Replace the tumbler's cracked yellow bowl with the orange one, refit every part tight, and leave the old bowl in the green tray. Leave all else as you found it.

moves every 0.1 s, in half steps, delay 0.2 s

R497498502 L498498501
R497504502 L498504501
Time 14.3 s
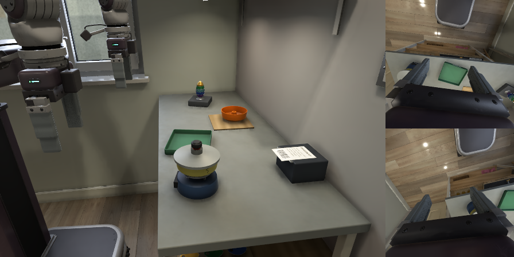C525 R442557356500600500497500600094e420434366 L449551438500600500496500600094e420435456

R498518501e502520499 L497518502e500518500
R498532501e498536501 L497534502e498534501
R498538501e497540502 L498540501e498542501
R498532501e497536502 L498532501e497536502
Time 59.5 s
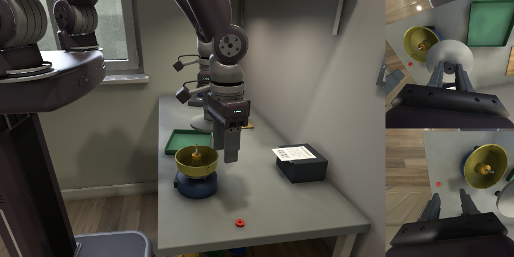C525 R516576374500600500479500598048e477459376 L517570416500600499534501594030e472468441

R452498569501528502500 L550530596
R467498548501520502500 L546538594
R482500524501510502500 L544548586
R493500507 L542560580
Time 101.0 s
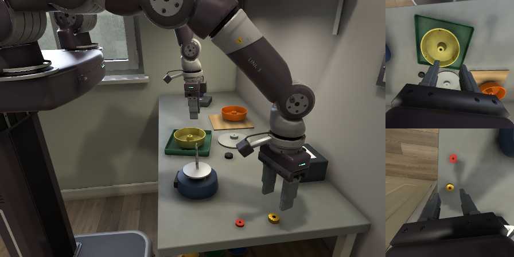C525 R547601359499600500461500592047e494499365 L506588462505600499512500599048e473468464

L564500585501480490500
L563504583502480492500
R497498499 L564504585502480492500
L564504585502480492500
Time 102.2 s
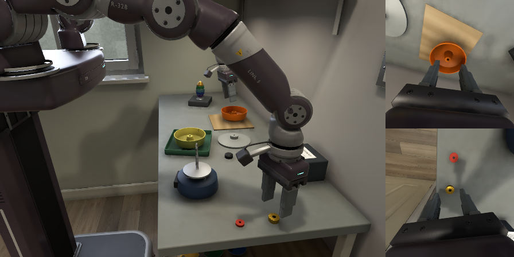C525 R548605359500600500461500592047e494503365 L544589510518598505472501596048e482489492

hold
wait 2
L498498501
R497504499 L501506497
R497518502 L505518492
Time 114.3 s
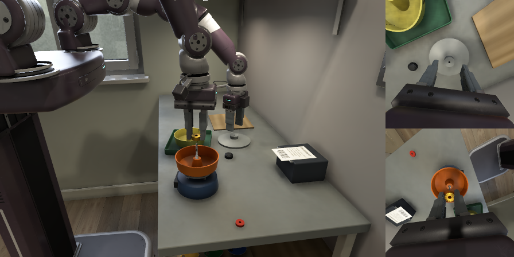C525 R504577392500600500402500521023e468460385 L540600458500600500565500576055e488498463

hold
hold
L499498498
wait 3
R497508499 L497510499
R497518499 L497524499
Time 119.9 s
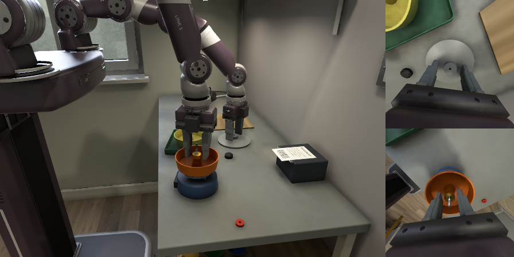C525 R504590392500600500600500490036e475470386 L540609458500600500565500576055e488507463

R497498499500392500500
R498498501500392500500
R498498501498390501500
R497500499498390501500
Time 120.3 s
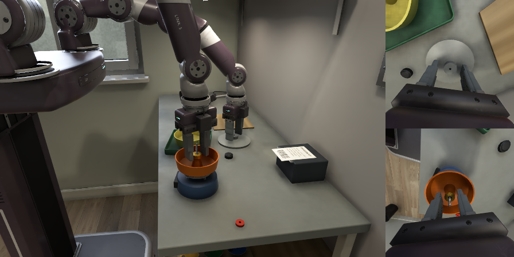C525 R504590392501600500574500567036e475469386 L540609458500600500565500576055e488507463

R497498499501390502500
R498498501501390502500
R500498500500392500500
R500498500500392500500
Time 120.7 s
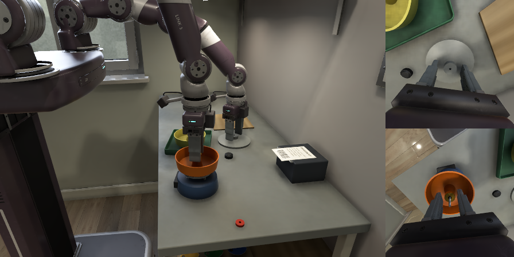C525 R504590392500600500500500600036e475470386 L540609458500600500565500576055e488507463

R497498499500390500500
R497498499500390500500
R497498499500390500500
R497498499500390500500
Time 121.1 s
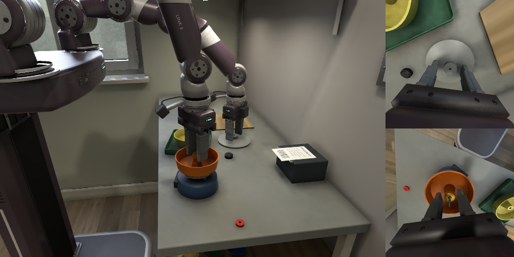C525 R504590392500600500426500567036e475469386 L540609458500600500565500576055e488507463

R498498501500392500500
R500498500500390500500
R499498498500392500500
R497498499500392500500
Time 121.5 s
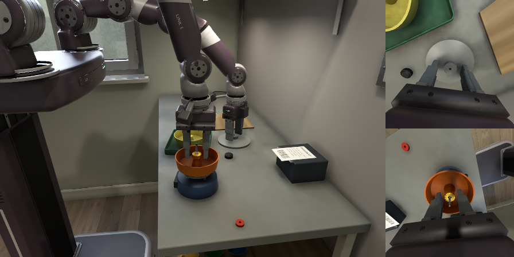C525 R504590392500600500400500501036e475469386 L540609458500600500565500576055e488507463

R498498501500390500500
R498498501500390500500
R497498499500390500500
R497498499500390500500
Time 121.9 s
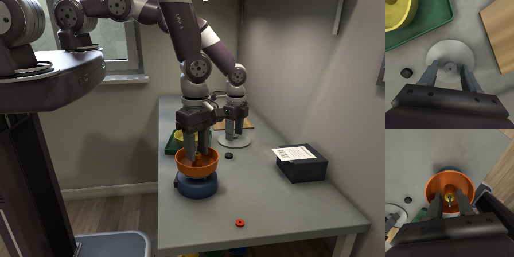C525 R504590392500600500440500420036e476469386 L540609458500600500565500576055e488507463

R500498500500416500500
R500498500500460500500
hold
hold
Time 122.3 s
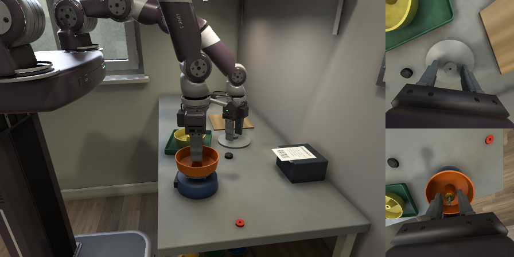C525 R504590392500600499495499400036e476469386 L540609458500600500565500576055e488507463

R497498499500500500464
hold
hold
hold
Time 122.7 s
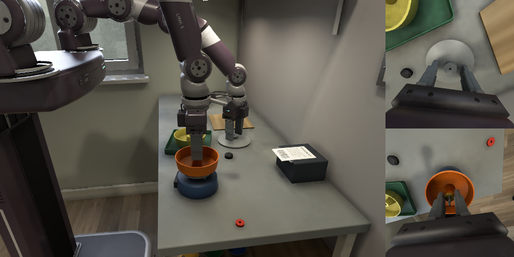C525 R504590392500600499496499400024e476469386 L540609458500600500565500576055e488507463

R497500499502526499500
R497500499502570499500
R497502499500600500500
R497502499500608500500
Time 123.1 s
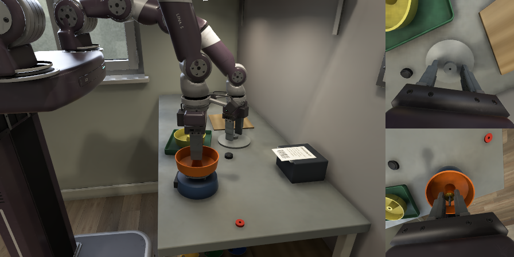C525 R504590392500600499481500402023e476469386 L540609458500600500565500576055e488507463

R497502499500608500500
R497504499500610500500
R497504499499612498500
R498504501499610498500
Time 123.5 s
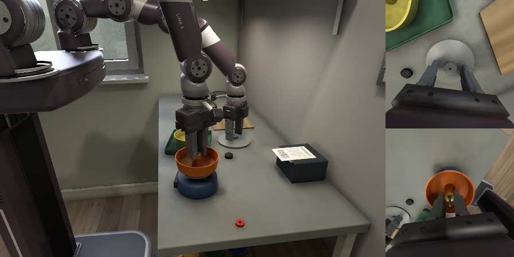C525 R504590392500600500415500447023e476469386 L540609458500600500565500576055e488507463

R498506501499610498500
R498506501499608498500
R498506501499608498500
R498506501499610498500
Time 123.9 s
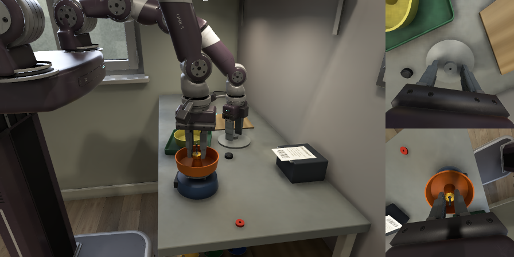C525 R504590392500600500404500527023e476469386 L540609458500600500565500576055e488507463

R498506501499610498500
R500506500499610498500
R500506500499608498500
R500506500499610498500
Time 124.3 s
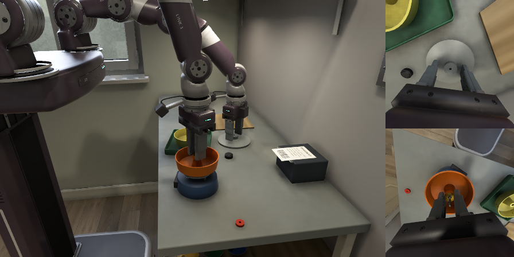C525 R504590392499600500455499589023e476469386 L540609458500600500565500576055e488507463

R500506500499610498500
R499506498497610499500
R499506498497610499500
R499506498497610499500
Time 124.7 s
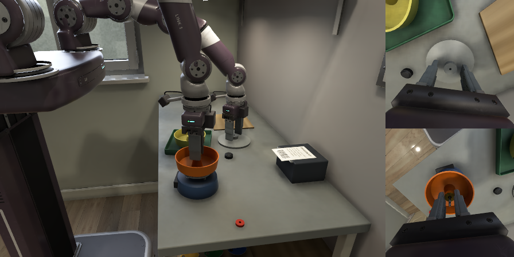C525 R504590392500600501536499593023e476469386 L540609458500600500565500576055e488507463

R499506498497610499500
R499504498497610499500
R499504498498610501500
R499502498498610501500
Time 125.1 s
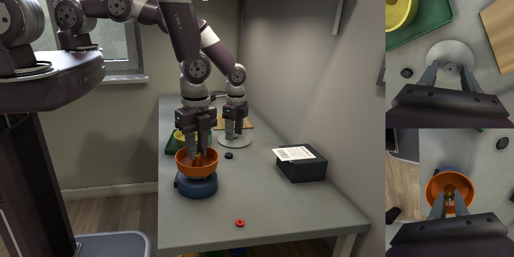C525 R504590392501600501597499526023e476469386 L540609458500600500565500576055e488507463

R499502498498610501500
R497502499498608501500
R497500499498610501500
R497500499498610501500
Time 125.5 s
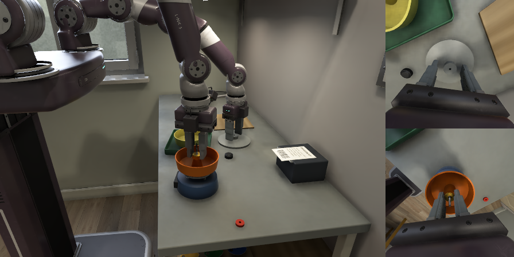C525 R504590392501600500584499446023e476469386 L540609458500600500565500576055e488507463

R497500499499586503500
R497500499501538502500
R497500499500510500500
hold
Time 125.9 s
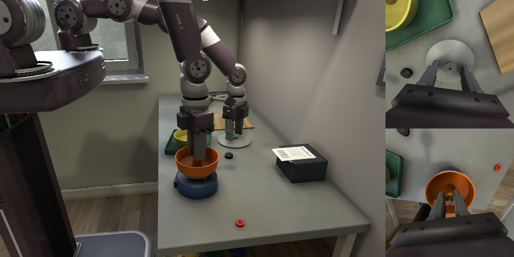C525 R504590392500600500540500408023e476469386 L540609458500600500565500576055e488507463

hold
hold
R497500499500500500513
hold
hold
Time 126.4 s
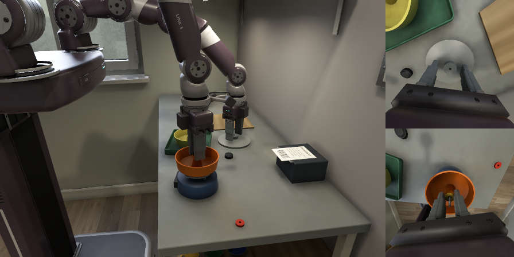C525 R504590392500600500539500408032e476469386 L540609458500600500565500576055e488507463

hold
R500498500500474500500
R500498500500430500500
R498498501500400500500
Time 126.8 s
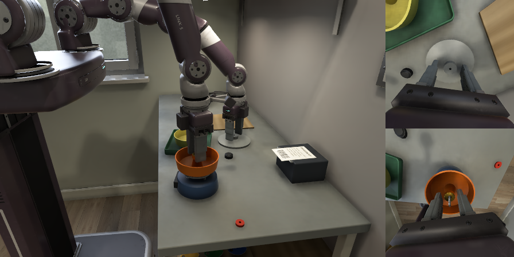C525 R504590392500600500541500409036e476469386 L540609458500600500565500576055e488507463

R498498501501392502500
R497498499501392502500
R497498499500390500500
R498498501500392500500
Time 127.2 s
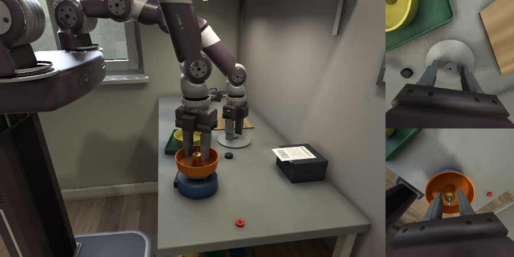C525 R504590392500600500592500460036e476469386 L540609458500600500565500576055e488507463

R498498501500390500500
R499498498500390500500
R499498498500392500500
R498498501500392500500
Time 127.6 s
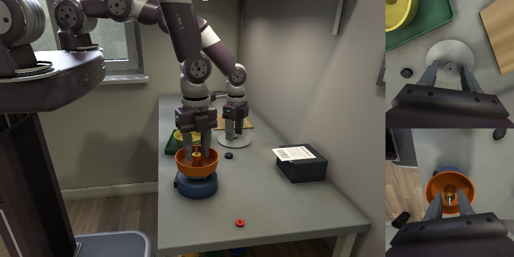C525 R504590392500600500586500551036e476469386 L540609458500600500565500576055e488507463

R498498501500392500500
R497498499501392502500
R497500499501390502500
R498500501500392500500
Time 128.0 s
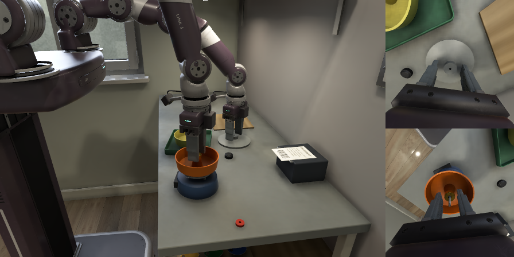C525 R504590392500600500520500598036e476469386 L540609458500600500565500576055e488507463

R498498501500390500500
R497498499500390500500
R497498499500392500500
R498498501500392500500
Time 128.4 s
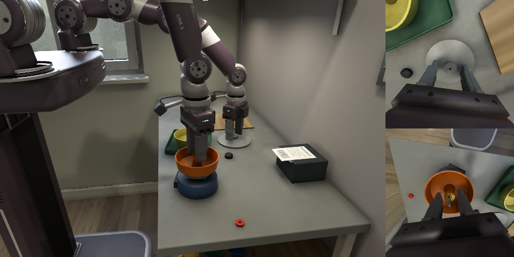C525 R504590392500600500450500587036e476469386 L540609458500600500565500576055e488507463

R498498501500390500500
R497498499500390500500
R499498498500392500500
R500498500500390500500
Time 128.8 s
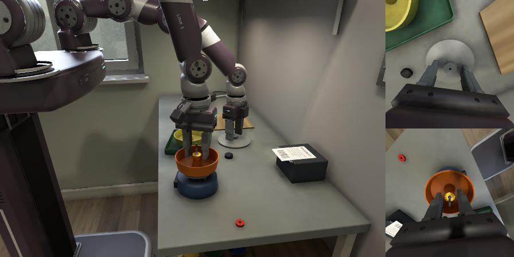C525 R504590392500600500401500511036e476469386 L540609458500600500565500576055e488507463

R498500501500390500500
R497500499500390500500
R497498499500392500500
R498498501500390500500
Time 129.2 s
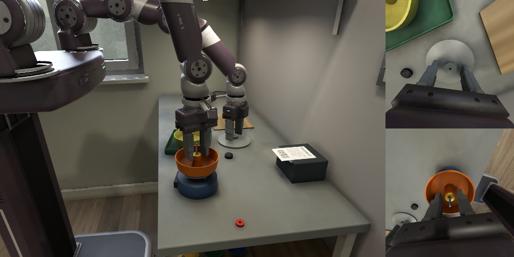C525 R504590392500600500425500434036e477469387 L540609458500600500565500576055e488507463

R498498501502392499500
R499498498502416499500
R499498498500460500500
hold
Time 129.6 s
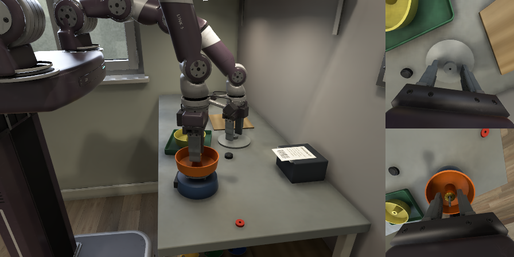C525 R504590392500600500486500401036e477469387 L540609458500600500565500576055e488507463

hold
R498498501500500500463
hold
hold
